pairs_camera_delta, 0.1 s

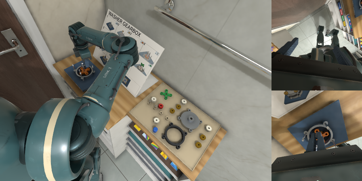R -276 -148 820, -8 57 82, 49 74 -47, 6. L -609 -132 310, -8 57 82, 100 3 7, 110. Base. Camera 679, 8 -57 -82

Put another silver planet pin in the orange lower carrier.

R: position x=+1 y=+0 z=+0 rotation rx=+0.2 ry=+0.0 rz=+0.0 grip=-6 | L: position x=+0 y=+0 z=+0 | base forward=+0 left=+0 turn_left=+0.0
